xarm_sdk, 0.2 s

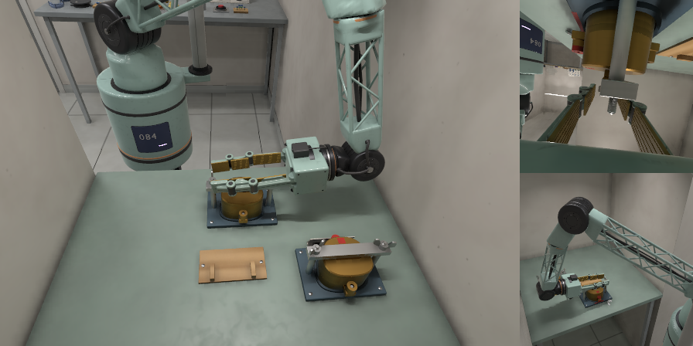R 555 164 126, -20 -97 -13, 98 -20 0, 56. Base. Camera 1052 67 625, -67 26 -69, 31 95 6
arm.set_servo_cartesian([555.0, 163.6, 126.3, 179.6, 82.7, 77.9])
arm.set_gripper_position(273)
base.move(0.0, 0.0, 0.0)

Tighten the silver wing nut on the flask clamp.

arm.set_servo_cartesian([558.0, 174.6, 128.3, 179.8, 70.5, 78.1])
base.move(0.0, -0.2, 0.0)
